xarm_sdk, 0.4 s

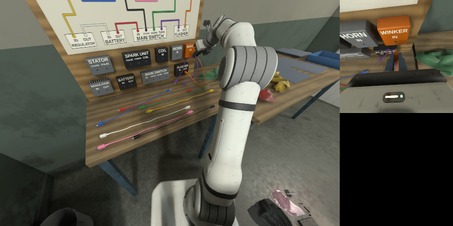R 758 -73 1016, 65 28 -71, 40 -92 0, 11. Base. Camera 5 144 1255, 71 -5 -70, -7 -100 0
arm.set_servo_cartesian([757.9, -72.6, 1015.7, -179.9, -45.1, 23.2])
arm.set_gripper_position(86)
base.move(0.0, 0.0, 0.0)

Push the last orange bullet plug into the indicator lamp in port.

arm.set_servo_cartesian([759.0, -71.4, 1015.3, -180.0, -45.2, 23.5])
arm.set_gripper_position(0)
base.move(-0.1, 0.0, 0.0)
